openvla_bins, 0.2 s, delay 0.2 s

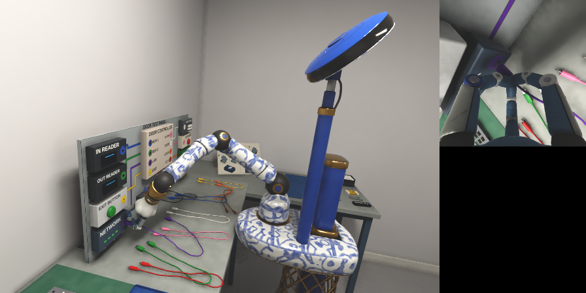R -360 326 974, -57 75 33, 81 58 9, 0, tips 0 -8 132, 8 1 136, -8 2 136. Base. Camera 663, 8 -97 -24

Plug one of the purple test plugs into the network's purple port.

128 128 128 125 128 131 12 128 128 128 128 128 128 128 128 128 128 128 128
